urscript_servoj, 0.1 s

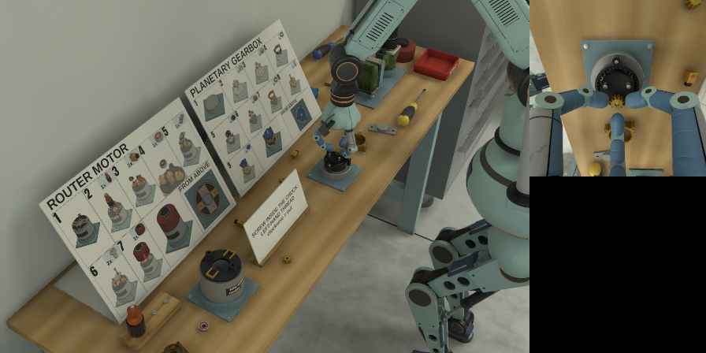R joints -29 25 117 -6 32 64, 352 214 66, -2 1 -100, 87 -50 -3, 23, tips 0 -21 133, 17 9 133, -17 9 132. Torso joints 256. Base. Camera -172 1388 1086, 40 -64 -66, -84 -54 0
servoj([-0.5061, 0.4301, 2.0408, -0.1027, 0.5519, 1.1134])
rq_move(213)
set_thumb([0.000, -0.021, 0.133])
set_index([0.017, 0.009, 0.133])
set_middle([-0.017, 0.009, 0.132])
set_torso([0.256])
set_base([0.000, 0.000, 0.0000])

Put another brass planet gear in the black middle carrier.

servoj([-0.5192, 0.4038, 2.0396, -0.1015, 0.5801, 1.1108])
rq_move(207)
set_index([0.019, 0.011, 0.133])
set_middle([-0.018, 0.010, 0.133])
set_base([0.000, 0.000, -0.0005])
